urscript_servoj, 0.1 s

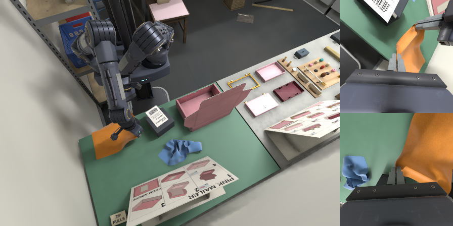R joints -47 65 -44 88 40 45 37, 514 -14 893, 6 14 -99, -72 -68 -14, 2. L joints -28 61 25 126 66 -64 24, 370 -47 894, 64 -4 -77, 64 -52 56, 2. Torso joints 562. Base. Camera 857 116 1754, -45 6 -89, 19 98 -3
servoj([-0.8119, 1.1261, -0.7751, 1.5434, 0.7025, 0.7809, 0.6529]) # right
rq_move(251) # right
servoj([-0.4974, 1.0682, 0.4293, 2.2010, 1.1440, -1.1195, 0.4235]) # left
rq_move(249) # left
set_torso([0.562])
set_base([0.000, 0.000, 0.0000])

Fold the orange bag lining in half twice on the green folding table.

servoj([-0.8186, 1.0728, -0.7849, 1.5766, 0.6322, 0.7581, 0.4536]) # right
rq_move(255) # right
servoj([-0.5644, 1.0318, 0.4228, 2.1389, 1.2664, -1.0895, 0.1148]) # left
rq_move(243) # left
set_base([0.000, 0.000, 0.0001])
